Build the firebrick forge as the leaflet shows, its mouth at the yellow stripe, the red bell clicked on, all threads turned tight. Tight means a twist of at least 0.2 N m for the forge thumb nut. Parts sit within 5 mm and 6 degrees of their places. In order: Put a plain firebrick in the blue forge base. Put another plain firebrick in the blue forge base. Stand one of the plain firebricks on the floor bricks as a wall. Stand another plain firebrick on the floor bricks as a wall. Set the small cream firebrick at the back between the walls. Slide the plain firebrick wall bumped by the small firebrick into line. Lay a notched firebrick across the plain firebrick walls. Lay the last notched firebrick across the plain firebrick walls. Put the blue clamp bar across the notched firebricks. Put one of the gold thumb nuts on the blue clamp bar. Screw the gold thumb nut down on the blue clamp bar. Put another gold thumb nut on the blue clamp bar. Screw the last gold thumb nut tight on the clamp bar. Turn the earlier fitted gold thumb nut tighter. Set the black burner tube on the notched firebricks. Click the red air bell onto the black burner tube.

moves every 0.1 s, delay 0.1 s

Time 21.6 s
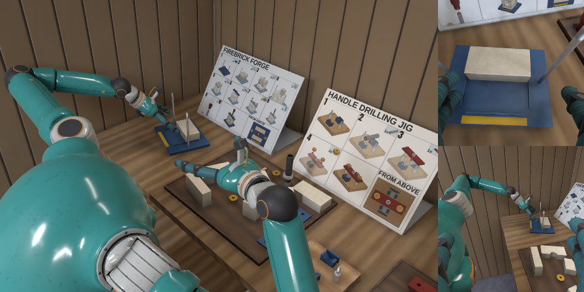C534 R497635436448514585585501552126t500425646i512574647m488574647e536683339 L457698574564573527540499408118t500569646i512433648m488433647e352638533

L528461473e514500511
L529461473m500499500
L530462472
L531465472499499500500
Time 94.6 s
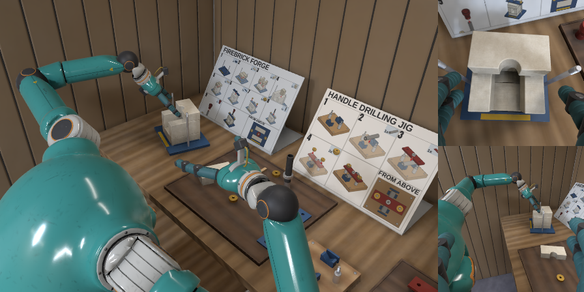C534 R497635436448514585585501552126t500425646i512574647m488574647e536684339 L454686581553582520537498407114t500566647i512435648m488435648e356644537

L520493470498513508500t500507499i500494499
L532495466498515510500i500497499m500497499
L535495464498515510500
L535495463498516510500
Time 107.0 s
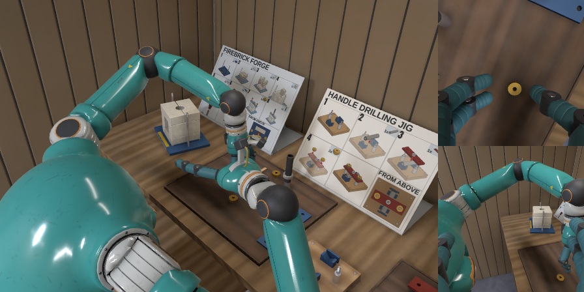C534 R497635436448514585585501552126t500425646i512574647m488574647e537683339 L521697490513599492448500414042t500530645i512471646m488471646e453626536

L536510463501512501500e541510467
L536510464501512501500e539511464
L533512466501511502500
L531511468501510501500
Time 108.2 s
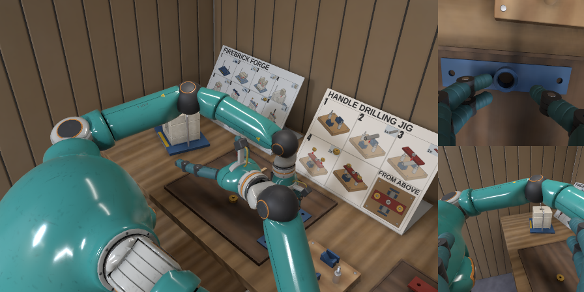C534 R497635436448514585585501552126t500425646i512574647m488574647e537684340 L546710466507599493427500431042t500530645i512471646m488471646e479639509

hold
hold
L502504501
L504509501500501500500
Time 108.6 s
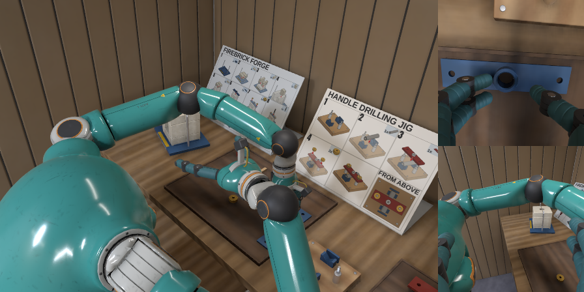C534 R497635436448514585585501552126t500425646i512574647m488574647e537684340 L546711466507599492427500432042t500530645i512471646m488471646e479639509

L504514501
L503515500t500497500i500504500m500504500
L501513500t500489500i500512500m500512500
L501508499t500489500
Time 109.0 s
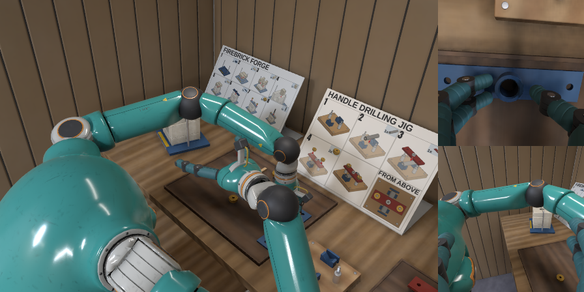C534 R497635436448514585585501552126t500425646i512574647m488574647e537684340 L547717466507599492426500433035t500527645i512474647m488474647e480643508

L500504499t500497500i500502500m500502500
L500502499t500489496i500508497m500508497
Lt500479490i500517493m500517493
Lt500473487i500522491m500523491
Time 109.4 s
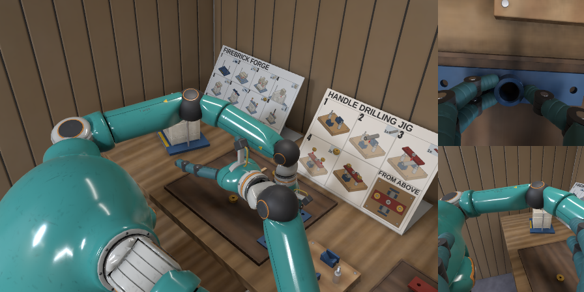C534 R497635436448514585585501552126t500425646i512574647m488574647e537684340 L547718466507599493426500433024t500521644i512479646m488479646e480644507

L500500500
Lt500473487i500522491m500523491
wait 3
L500491500
L498483502
L493475510500497499500
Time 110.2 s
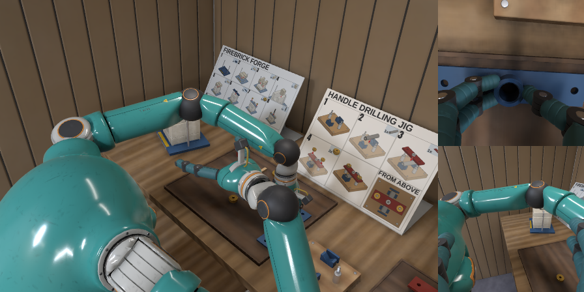C534 R497635436448514585585501552126t500425646i512574647m488574647e537684340 L547715466507599492426500433023t500520644i512480646m488480646e480642508

L486473521500494500500
L479475532500491500500
L474480540500488500500e472479536
L472482543500487500500e469479535
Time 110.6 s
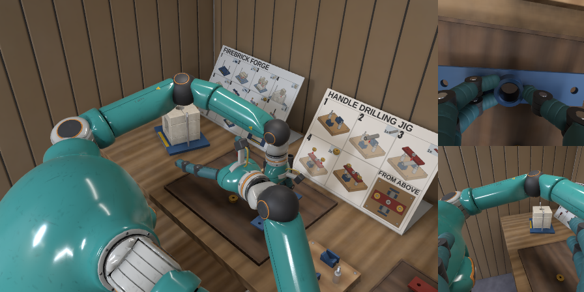C534 R497635436448514585585501552126t500425646i512574647m488574647e537684339 L538705479509599494436501423023t500520644i512480646m488480646e471634521

L472483542500488500500
L471483542500488501500
L472483543500488501500
L472482543500488500500
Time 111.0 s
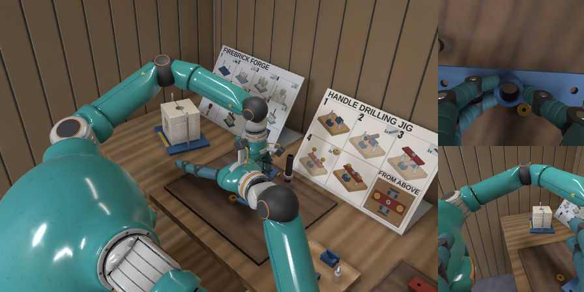C534 R497635436448514585585501552126t500425646i512574647m488574647e536684339 L526698497509599495451500413023t500520644i512480646m488480646e455628535

L471482543500487500500
L472483542500487501500e462490519
L472483542500488501500e462490516
L471482542500488500500e461493515
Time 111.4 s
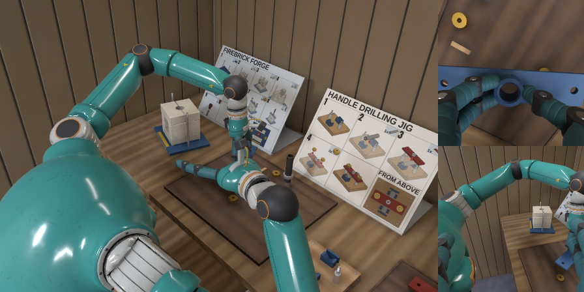C534 R497635436448514585585501552126t500425646i512574647m488574647e537684340 L513691516510599497468500405023t500520644i512480646m488480646e438624544

L471482543500488500500e461495513
L471484543500488501500e465497510
L472483542501487501500e465498508
L472483542501487500500e466500507
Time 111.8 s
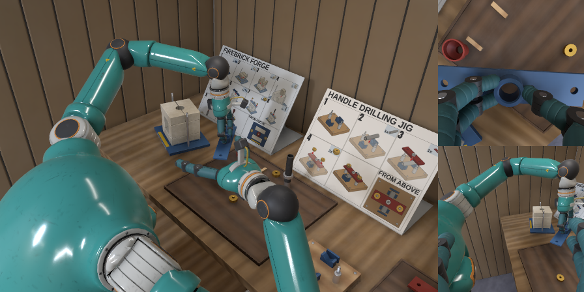C534 R497635436448514585585501552126t500425646i512574647m488574647e537684339 L501684535511599499487500401023t500520644i512480646m488480646e421623549

L470486542500488500500e466502506
L470486542500488500500e467499503
L469487542500487500500
L469487541500487500500
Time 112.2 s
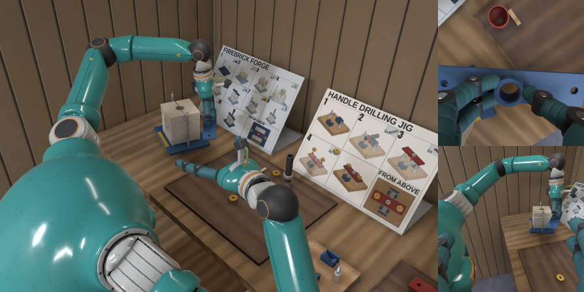C534 R497635436448514585585501552126t500425646i512574647m488574647e537684339 L488678553511599501506500400023t500520644i512480646m488480646e407623550

L468489541500488501500
L468490542500488501500
L468491541501488500500
L469492540501488500500
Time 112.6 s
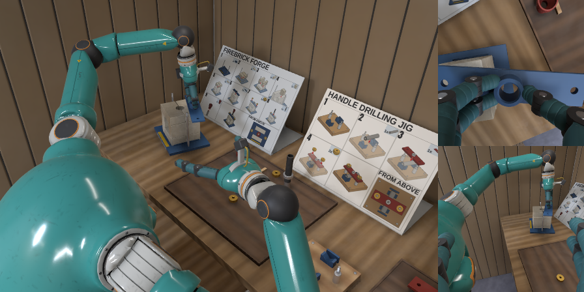C534 R497635436448514585585501552126t500425646i512574647m488574647e537684339 L474675571510599503524500403023t500520644i512480646m488480646e396626551

L471493537500489500500
L475499531500490500500
L481506524500492500500
L489509514
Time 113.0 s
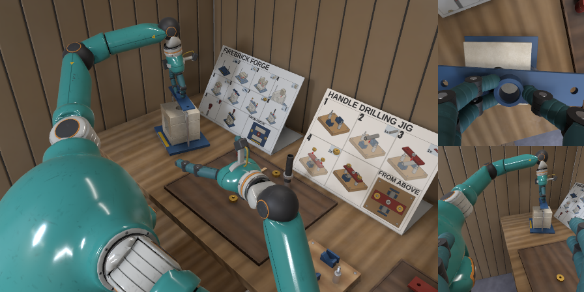C534 R497635436448514585585501552126t500425646i512574647m488574647e537684339 L463675585510599504538500408023t500520644i512480646m488480646e391628550

L496510505
L500506500501500500500
hold
hold
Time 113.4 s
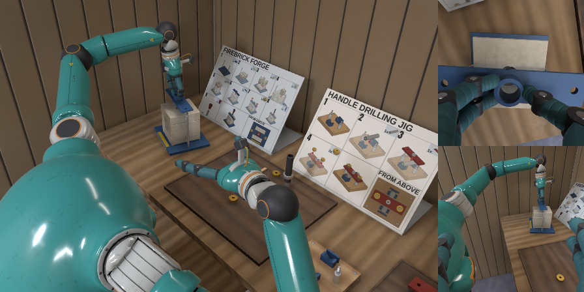C534 R497635436448514585585501552126t500425646i512574647m488574647e537684339 L462678586510599504539500408023t500520644i512480646m488480646e390629550

L500498500
L500499500
L501503501500499501500
L502507502501498502500
L501508502501499502500
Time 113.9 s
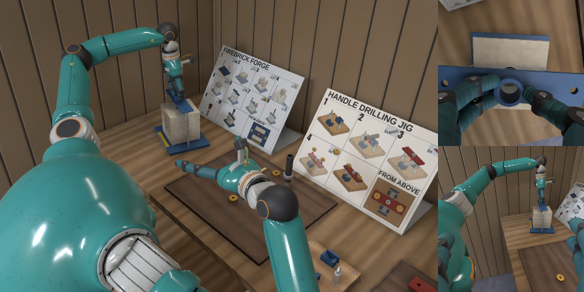C534 R497635436448514585585501552126t500425646i512574647m488574647e537684339 L462680587509600505540501409023t500520644i512480646m488480646e391629551

L500507501
L500505500
L500504500
L500502500e500497499
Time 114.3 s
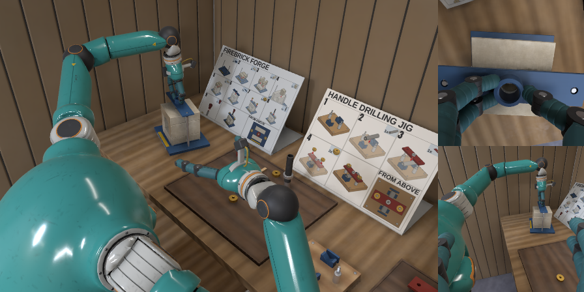C534 R497635436448514585585501552126t500425646i512574647m488574647e537684339 L462683587508600505540502409023t500520644i512480646m488480646e391629551

hold
hold
hold
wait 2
L500502499
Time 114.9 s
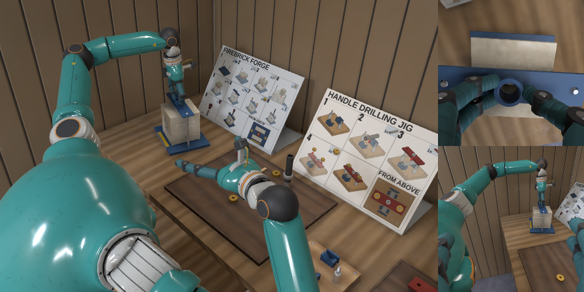C534 R497635436448514585585501552126t500425646i512574647m488574647e536684339 L462683587508600505540502409023t500520644i512480646m488480646e391628551

L500506499
L499507500
L500507500t500480492i500517495m500518494
L500504500t500493498i500506499m500506499
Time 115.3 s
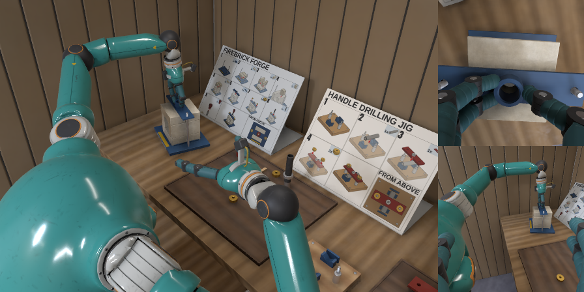C534 R497635436448514585585501552126t500425646i512574647m488574647e537684339 L462686587508600505540502409023t500520644i512480646m488479646e391629551

Lt500501500i500499500m500499500
Lt500502500i500498500m500498500
Lt500503500i500497500m500497500
hold
Lt500502500m500498500
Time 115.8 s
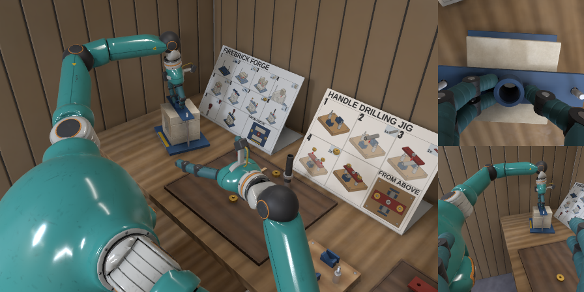C534 R497635436448514585585501552126t500425646i512574647m488574647e536684339 L462687587508600505540502409031t500524644i512476646m488475646e391629551

Li500498500
Lt500502501i500498500m500498500
Lt500503501i500498500
hold
Li500499500m500499500
Lt500501500i500499500
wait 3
L499492498500499500500
L499483495500497500500
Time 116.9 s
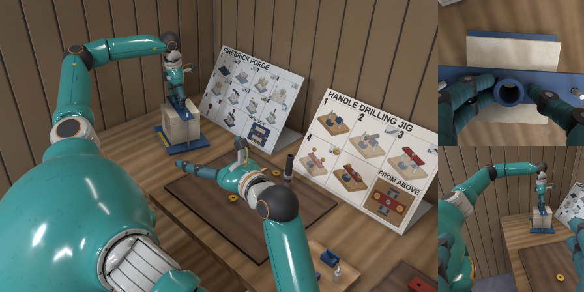C534 R497635436448514585585501552126t500425646i512574647m488574647e536684339 L462685587508600505541502409037t500528645i512473646m488473646e391629551

L505479484500492501500
L513480471499486501500
L521486461499480501500
L525492455499476501500
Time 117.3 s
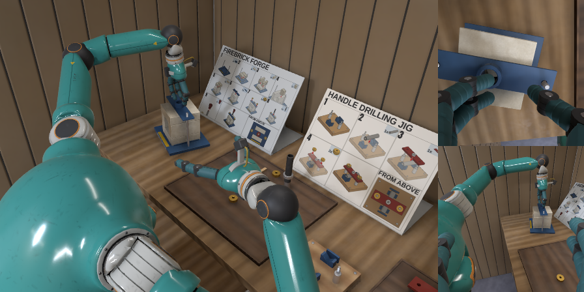C534 R497635436448514585585501552126t500425646i512574647m488574647e536684339 L467677576506600506558502419037t500528645i512473646m488473646e393627551

L527501453499475501500e521490499
L527509453498474501500
L526514453498474500500
L525517454498475500500
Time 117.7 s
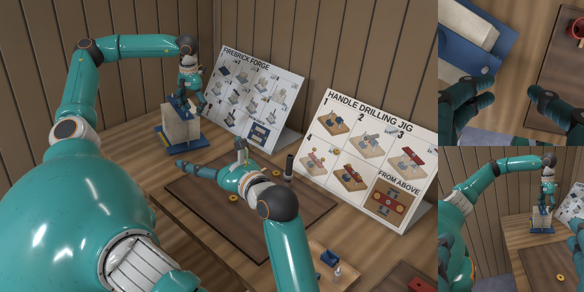C534 R497635436448514584585501552126t500425646i512574647m488574647e537684340 L478680555502600506584502446037t500528645i512473646m488473646e403623550

L525519455498475500500
L526520455498475500500e533494496
L526520455498475499500e535494494
L525519455498475499500e536497493
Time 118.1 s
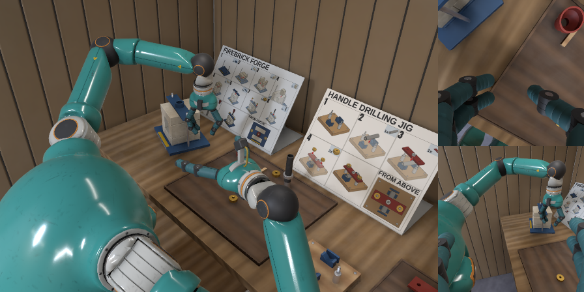C534 R497635436448514585585501552126t500425646i512574647m488574647e537683339 L490689536500600505598501480037t500528645i512473646m488473646e417621549

L524520455498476500500e538498491
L525520455498476499500e539498488
L526520455498475499500
L525520455498475499500
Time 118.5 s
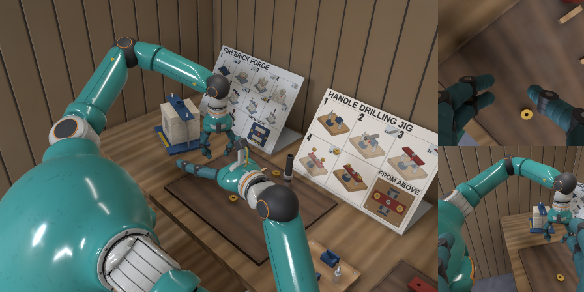C534 R497635436448514584585502552126t500425646i512574647m488574647e537684340 L500698516499600503599501517037t500528645i512473646m488473646e435621544

L524519457498476499500
L522520460498478499500
L518521468499482499500
L513522476499486499500e523505486
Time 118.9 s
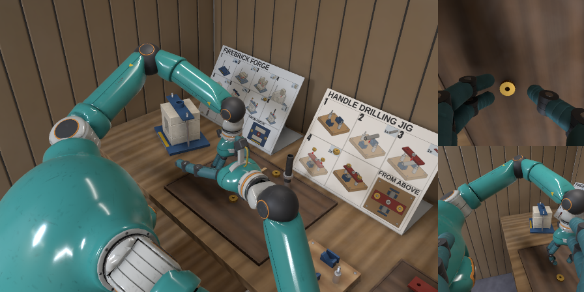C534 R497635436448514585585501552126t500425646i512574647m488574647e537683339 L510706499499600501588501547037t500528645i512473646m488473646e451623536

L507519487499492499500
L502514495
L500508499
L500502500
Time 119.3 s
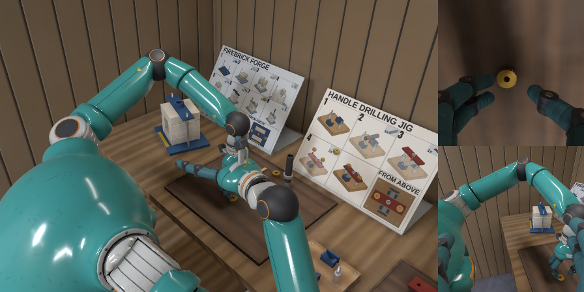C534 R497635436448514585585501552126t500425646i512574647m488574647e536684339 L512713496500600500585500553037t500528645i512473646m488473646e455625534

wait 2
L498504501
L496509501
L497513501
L499514501t500496500i500504500m500504500
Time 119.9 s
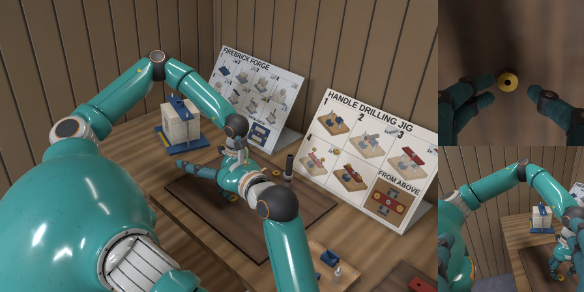C534 R497635436448514585585501552126t500425646i512574647m488574647e536684339 L511715496500600500585500553037t500528645i512473646m488473646e455627535

L499512500t500488500i500512500m500512500
L500509500
L500505500t500498500i500501500m500501500
Lt500495497i500503498m500504498
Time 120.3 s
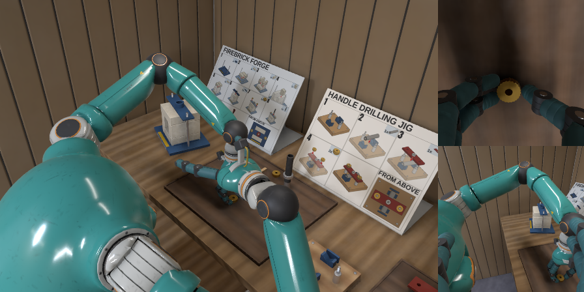C534 R497635436448514585585501552126t500425646i512574647m488574647e536683339 L510720496500600500585500553020t500519646i512482647m488481647e456629535

Lt500489495i500507497m500508497
Lt500485494i500512496m500512496
hold
Lt500486495i500512496m500513496
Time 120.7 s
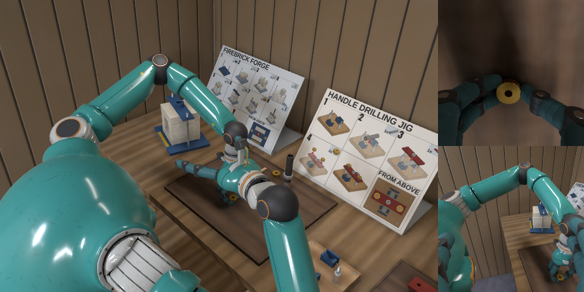C534 R497635436448514585585501552126t500425646i512574647m488574647e536684339 L510720496500600500585500553018t500517644i512482646m488482646e456629535

hold
hold
hold
L500492500
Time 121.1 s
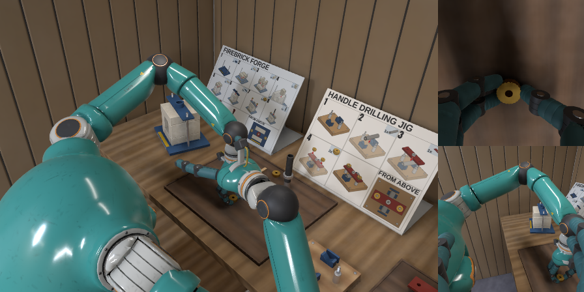C534 R497635436448514585585501552126t500425646i512574647m488574647e536684339 L510720496500600500585500553018t500518645i512483646m488482646e456629535

L499483502501498500500
L495476509501492499500
L490474518500484500500
L483475529499474500500
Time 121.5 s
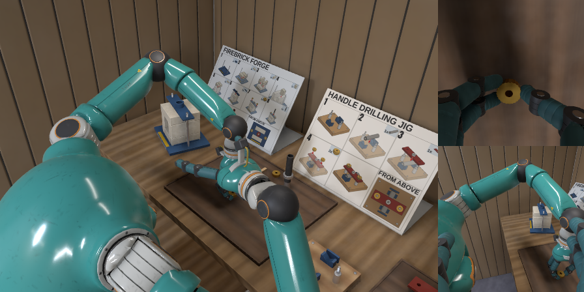C534 R497635436448514585585501552126t500425646i512574647m488574647e536684339 L509712499500600501580499560018t500518645i512483646m488482646e450624537

L479477538500466500500e463484515
L477478542500463500500e461486514
L477477542500463500500e461490513
L477478542500463500500e462492511
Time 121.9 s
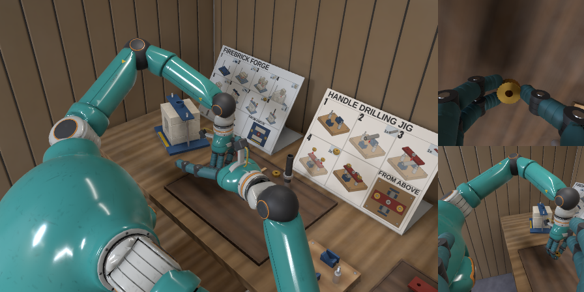C534 R497635436448514585585501552126t500425646i512574647m488574647e537683339 L500702515500600500541499591018t500518645i512483646m488482646e433618543

L477479542499463500500e462494509
L477478542499463500500
L477478542500463501500
L477478542500463501500
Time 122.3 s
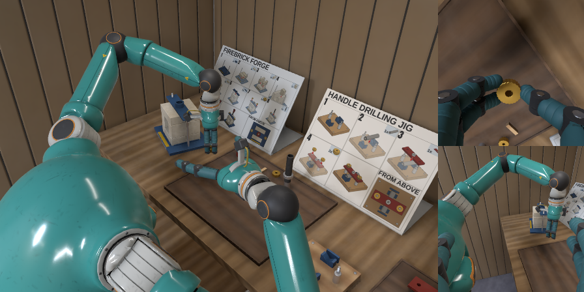C534 R497635436448514585585501552126t500425646i512574647m488574647e537684339 L490693533501600500486500599018t500518645i512483646m488482646e416617547

L477478541500463500500
L477478541500463500500
L477479541500464500500
L478480540500465500500e480499499
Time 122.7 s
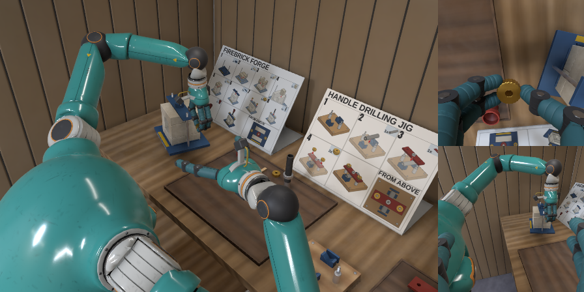C534 R497635436448514585585501552126t500425646i512574647m488574647e537684339 L480683551501600500435501576018t500518645i512483646m488482646e404618548

L479482538500466501500e485502500
L483489532500471501500e489507502
L486499525500477500500
L492506515501487500500
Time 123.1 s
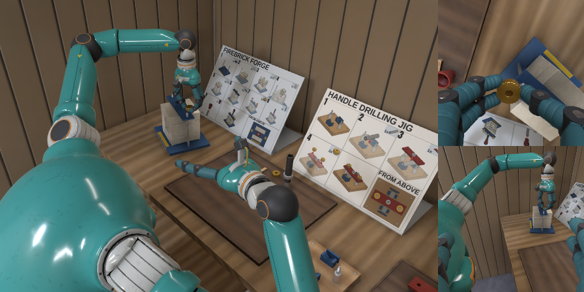C534 R497635436448514585585501552126t500425646i512574647m488574647e537684339 L471677566500600500408500539018t500518645i512483646m488482646e398620549

L497509506501495500500
L500507501
hold
hold
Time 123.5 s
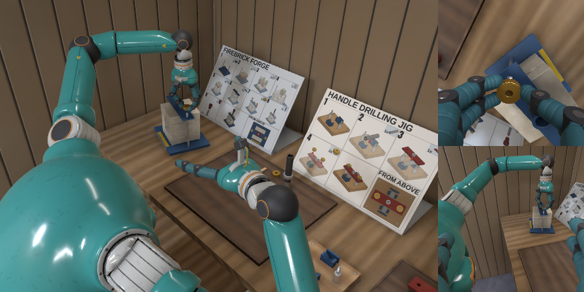C534 R497635436448514585585501552126t500425646i512574647m488574647e537684339 L470680569500600500405500531018t500518645i512483646m488482646e398621549

hold
L500504500
L500508501
L500508501
L500505500
